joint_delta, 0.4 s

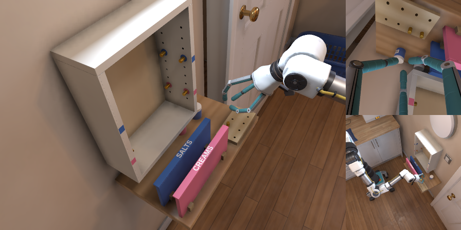R joints 6 45 -1 102 43 -65 -74, 622 -494 147, 62 5 -79, 6 99 11, 24, tips 0 -18 199, 16 9 199, -16 9 200. Torso joints 434. Base. Camera 326 82 759, 49 -49 -72, -77 -62 -10

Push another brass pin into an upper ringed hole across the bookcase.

R532458499325638581382501i500500500m500500500 B500500500
